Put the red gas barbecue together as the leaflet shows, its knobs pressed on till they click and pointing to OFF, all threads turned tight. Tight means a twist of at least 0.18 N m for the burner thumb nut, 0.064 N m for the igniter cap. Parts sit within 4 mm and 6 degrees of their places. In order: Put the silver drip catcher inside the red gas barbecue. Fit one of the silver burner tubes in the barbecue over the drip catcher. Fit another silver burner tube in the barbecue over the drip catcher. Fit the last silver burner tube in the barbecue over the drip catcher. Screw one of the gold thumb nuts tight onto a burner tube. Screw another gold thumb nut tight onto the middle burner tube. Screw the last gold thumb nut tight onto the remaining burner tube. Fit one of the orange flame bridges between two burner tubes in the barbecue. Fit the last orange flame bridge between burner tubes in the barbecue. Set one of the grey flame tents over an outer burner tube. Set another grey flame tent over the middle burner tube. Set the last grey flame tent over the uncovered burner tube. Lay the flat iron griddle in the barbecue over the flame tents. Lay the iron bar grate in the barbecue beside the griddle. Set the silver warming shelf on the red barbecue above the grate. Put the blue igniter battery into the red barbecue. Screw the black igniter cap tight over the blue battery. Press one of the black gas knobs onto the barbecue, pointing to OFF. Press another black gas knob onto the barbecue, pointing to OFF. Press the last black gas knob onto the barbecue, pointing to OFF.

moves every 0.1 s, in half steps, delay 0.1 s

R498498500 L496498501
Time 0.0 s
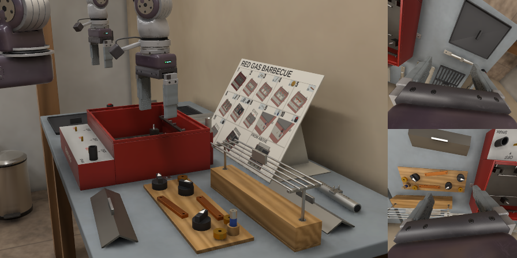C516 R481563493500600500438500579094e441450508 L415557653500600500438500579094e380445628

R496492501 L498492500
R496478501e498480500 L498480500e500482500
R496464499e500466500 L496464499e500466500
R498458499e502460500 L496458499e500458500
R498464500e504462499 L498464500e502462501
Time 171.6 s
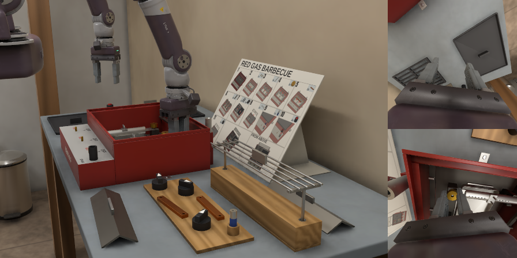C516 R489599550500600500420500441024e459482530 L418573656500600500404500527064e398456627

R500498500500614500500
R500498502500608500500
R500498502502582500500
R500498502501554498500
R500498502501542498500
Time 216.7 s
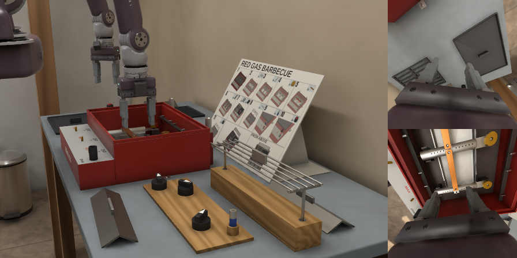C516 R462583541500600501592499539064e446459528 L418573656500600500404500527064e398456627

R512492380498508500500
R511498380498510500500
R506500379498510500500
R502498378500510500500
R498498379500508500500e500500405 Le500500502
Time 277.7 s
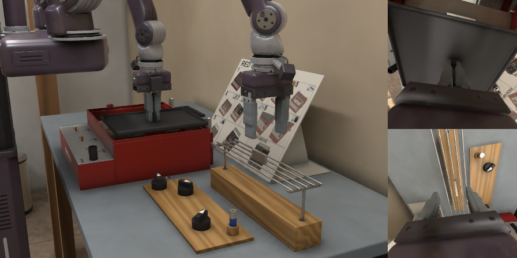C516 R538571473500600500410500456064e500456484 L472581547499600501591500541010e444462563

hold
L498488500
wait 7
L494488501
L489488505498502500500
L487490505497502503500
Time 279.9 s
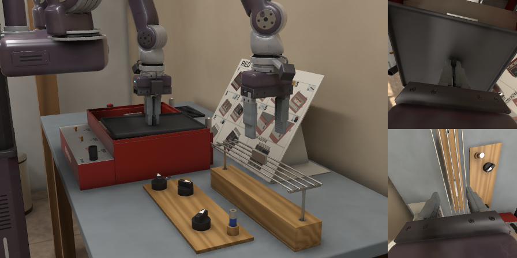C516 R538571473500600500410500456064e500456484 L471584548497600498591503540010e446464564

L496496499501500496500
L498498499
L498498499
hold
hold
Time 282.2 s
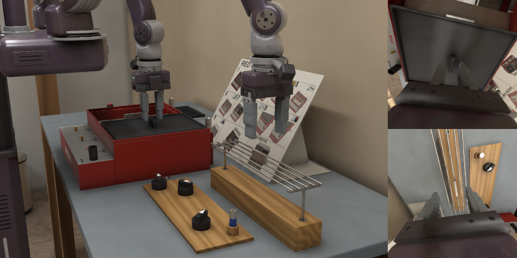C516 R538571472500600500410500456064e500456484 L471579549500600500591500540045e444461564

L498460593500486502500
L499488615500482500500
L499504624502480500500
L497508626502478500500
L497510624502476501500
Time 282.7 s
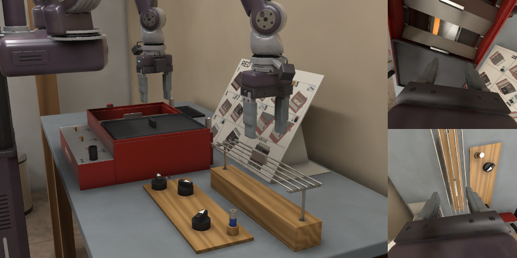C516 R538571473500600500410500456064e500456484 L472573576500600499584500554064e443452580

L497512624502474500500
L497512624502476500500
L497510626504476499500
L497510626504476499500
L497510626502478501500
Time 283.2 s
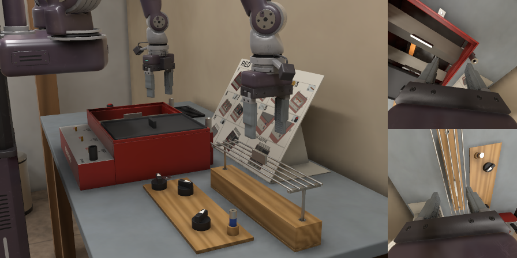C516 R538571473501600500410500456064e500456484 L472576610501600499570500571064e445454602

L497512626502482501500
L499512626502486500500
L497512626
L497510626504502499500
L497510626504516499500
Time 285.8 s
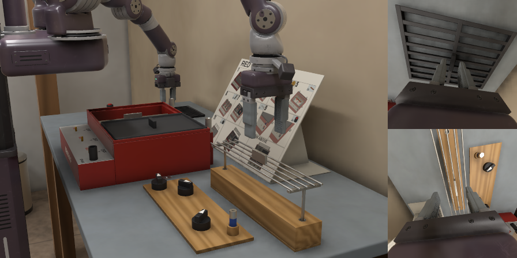C516 R538571473501600500410500456064e500456484 L471607698499600500592501540030e440505654

L500522498
L498510499
hold
hold
L500498498501500498470
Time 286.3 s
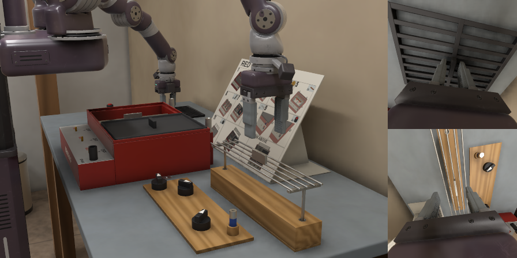C516 R538571473501600500410500456064e500456484 L470611698500600500592500540030e440511654

hold
L498498500500500500500
hold
hold
hold
L498474499
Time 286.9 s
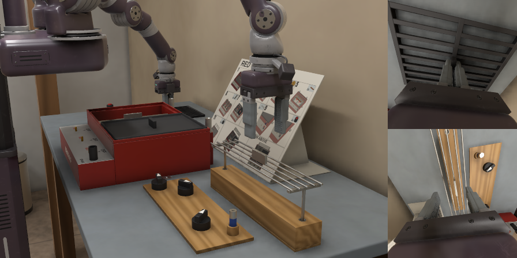C516 R538571473501600500410500456064e500456484 L471611698500600500592500540010e439511653

L497448495500498500500
L497414480500494500500
L494388456500488500500
L488390431500484500500
L483408412498480500500e494398450
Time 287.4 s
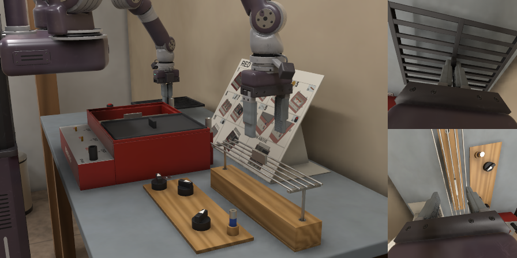C516 R538570473500600499410500456064e500456484 L470597694501600501589499545010e440492652

Re500502502 L482430399499478502500e495414444
Re500506502 L481440396499478502500e497418445
L480452390498480500500
L479458388498482500500
L478464384
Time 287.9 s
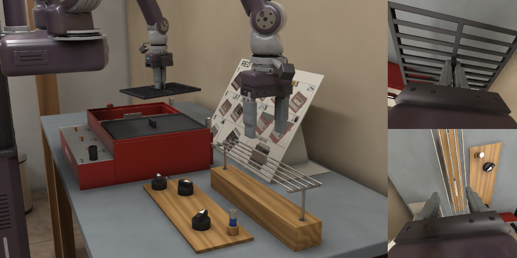C516 R538571473500600500410500456064e499456484 L465580667501600501578499562010e437466636

L478468384
L478472384498506500500
L479472386499512502500
L477472386499518502500
L477472386498520500500
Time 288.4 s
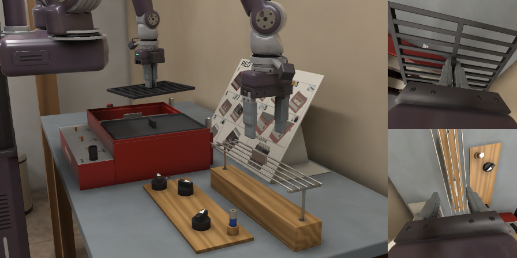C516 R538571473500600500410500456064e499456484 L460574636500600501578499562010e436453618

L477474384498520500500
L477476386499520502500
L477486388499518502500
L479500394500518500500
L482520416500514500500
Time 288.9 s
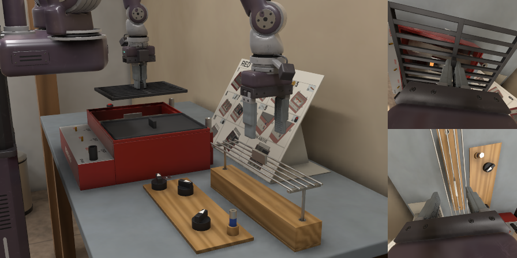C516 R538571473501600500410500456064e500456484 L455569604500600501588500548010e433446599

L487536444498510500500
L491536471
L496526491
L498510499
hold
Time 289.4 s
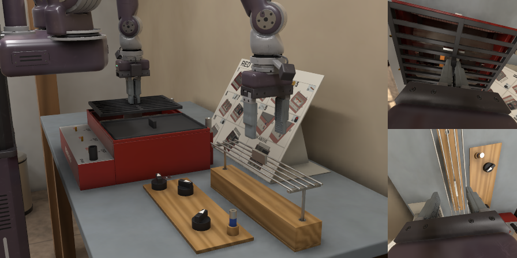C516 R538571473500600500410500456064e500456484 L453579590500600500591500541010e438453591

hold
L498492500
hold
hold
hold
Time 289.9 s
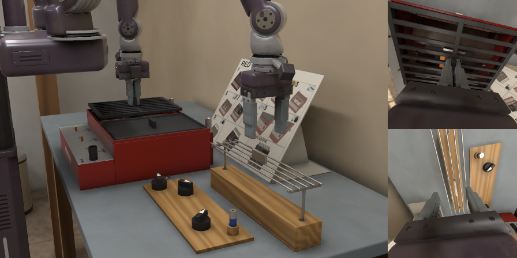C516 R538571472501600500410500456064e500456484 L453580590500600500591500541010e439454591

hold
hold
L494492501499500502500
L492494502497502503500
L494498501497502503500
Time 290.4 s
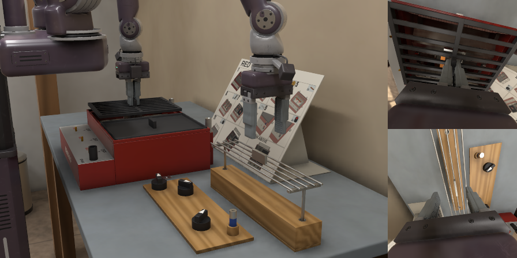C516 R538571473500600500410500456064e500456484 L452580590499600499591502540010e439454591

L496502501
L498504500
L498502500
L498500500500500500500
L500498502
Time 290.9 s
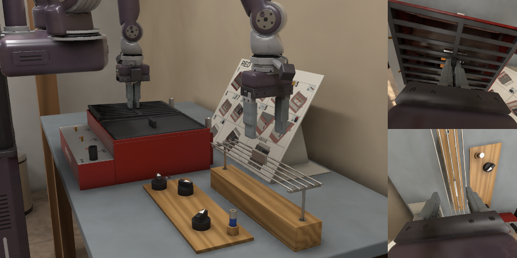C516 R538571473500600500410500456064e500456484 L452582591497600498592503540010e439456591

L503496503
L503496503
L499498502501500498500
L498498500503500495500
L498498500501500496500
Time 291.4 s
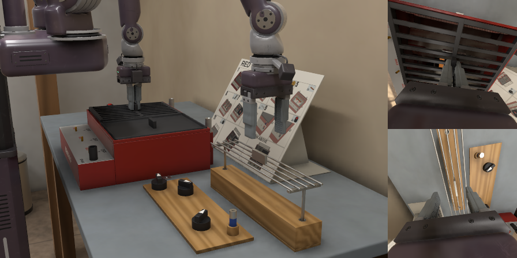C516 R538571473501600500410500456064e500456484 L453583591499600499592501540010e440458592

L498500500
L496502501
L496500501500500500500
L498492500
hold
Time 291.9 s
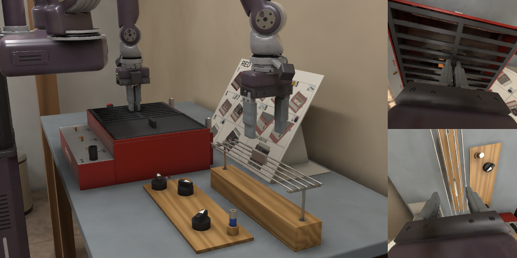C516 R538571473501600500410500456064e500456484 L453584591501600500592500540010e441458591

hold
hold
hold
hold
R492510502500500500462
R486526503
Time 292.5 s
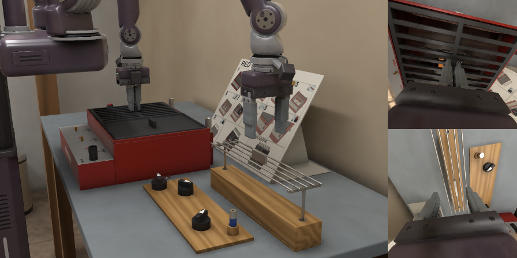C516 R538571473501600500410500456064e500456484 L453584591500600500592500540010e441458591

R484538504 L496494501
R484542504500502500500
R490538502
R496532499
R498520500
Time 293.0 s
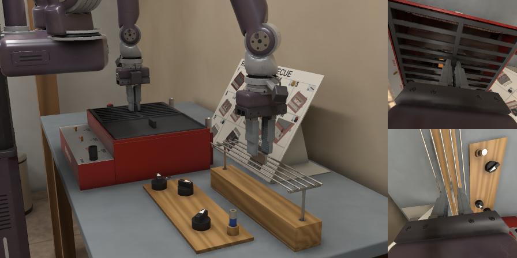C516 R536582473500600500410500457026e502463483 L453584591501600500592500540010e441458591

R498508500
hold
R496498501
R496496501500500498474
hold
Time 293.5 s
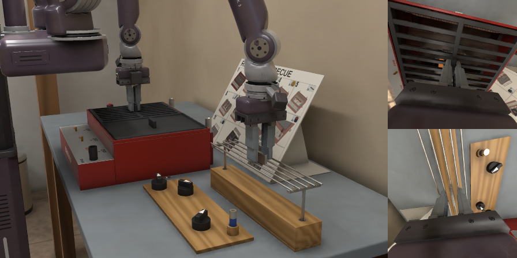C516 R536584473500600500410500457026e503465483 L453584591501600500592500540010e441458591

R496498501500500500500
hold
hold
hold
R496476501 L498500500500500500512
R498452500 L498496500
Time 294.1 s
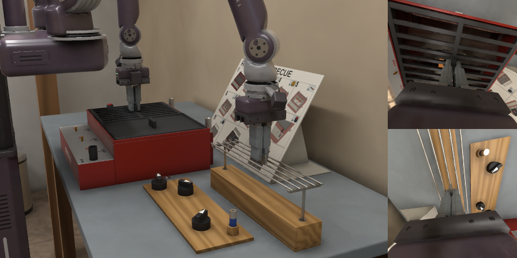C516 R535584473501600499410500457005e503465483 L453584591501600500592500540010e441458591

R498432500 L496476501
R497422505e489470505 L494456508500498502540e480460503
R491408521500506500500e464436523 L489444531500488502540
R481400542500514498500 L483444559500476502513
R472412571500522500500 L477466592500464500500
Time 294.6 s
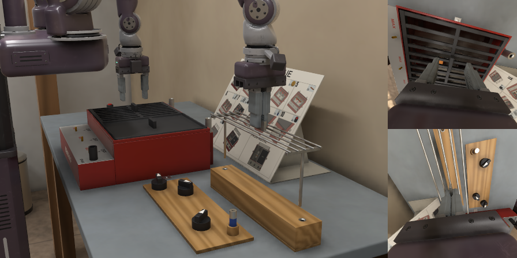C516 R534564476501600500408501460005e496451486 L452574595500600500589500546062e437451593

R465430593500526502500 L472490614500454500500
R462450606500520500500 L472500622500450502500
R459464613500512500500 L472502624502450501500
R458474615 L472502624502450501500
R456478615502496501500 L470502622502448501500
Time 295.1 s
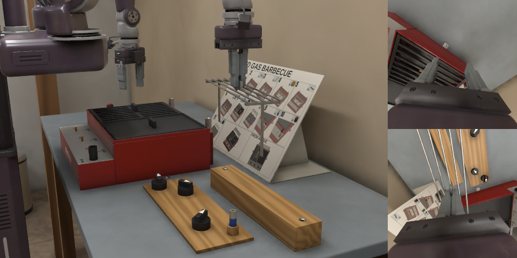C516 R525549502501600498403501476005e485436502 L445572626500600499562501579064e430448613

R454482616502490501500 L468502623502448501500
R454484618502486500500 L469502620502450501500
R456484617502482500500 L471502618502452501500
R456484615502480501500 L473502609504456501500
R456484615502482501500 L479502583502466501500
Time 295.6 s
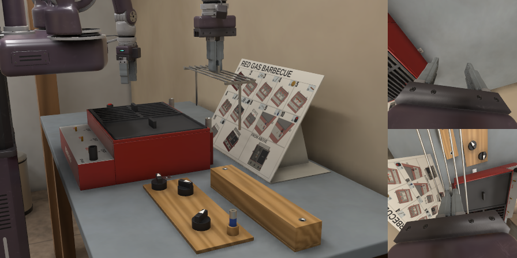C516 R512545534501600499406501465005e476430519 L438573658500600499520501598064e423452632

R456482615502484501500 L486500553502476501500
R456482615502486501500 L491498525
R458486615502488501500 L498498507502496500500
R458490615
R459494611502504500500 L500498498
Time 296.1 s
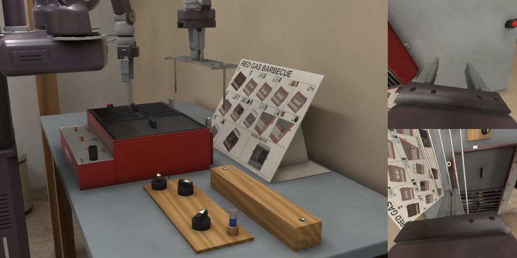C516 R501541565501600498412500453005e468430534 L436573669500600500505500600064e420455639

R465514593502510500500
R472532571504510499500
R485536539504506499500
R495532512502504501500
R498518500
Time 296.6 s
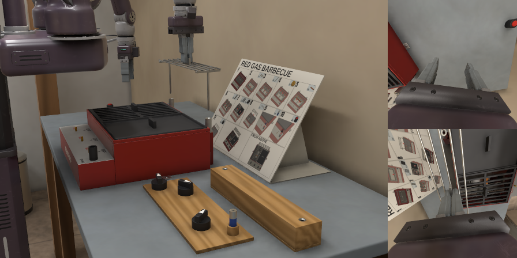C516 R494547584501600499409500460005e466437547 L436573669500600500505500600064e420455639

R500504498
hold
hold
hold
hold
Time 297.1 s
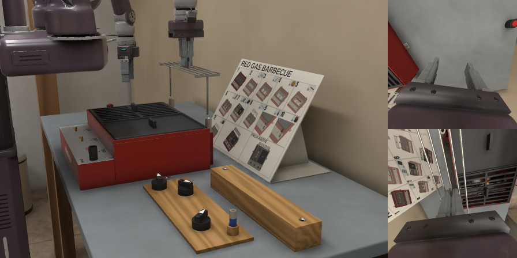C516 R494549584500600500408500460005e467438549 L436573669500600500505500600064e420455639

L501498496
L501498494
hold
hold
hold
R500500498
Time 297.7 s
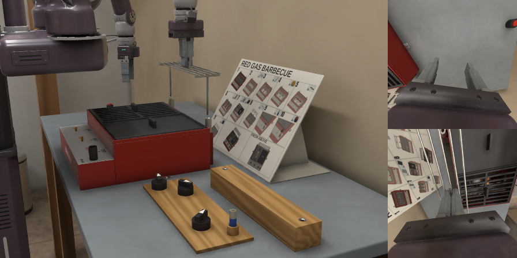C516 R494549584500600500408500460005e467438549 L436573668500600500505500600064e421455638

R500504500500500498500
R500506500
R500506498
R500506498502500500500
R499508496
